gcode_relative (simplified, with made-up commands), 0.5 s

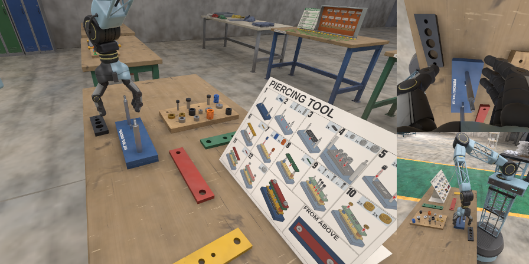R 589 -102 90, 2 -2 -100, 54 -84 3, 100, tips 0 -68 177, 30 56 178, 0 56 178, -30 56 178. Base. Camera -144 -483 471, 84 9 -54, 12 -99 1

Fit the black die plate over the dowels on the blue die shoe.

G91 G1 X12.3 Y64.3 Z-3.4 A0.0 B0.4 C1.7 S70.1
M100 (thumb) 0.0 13.5 -0.1
M100 (index) 0.0 -8.9 0.0
M100 (middle) 0.0 -9.3 0.0
M100 (ring) 0.0 -8.9 0.0
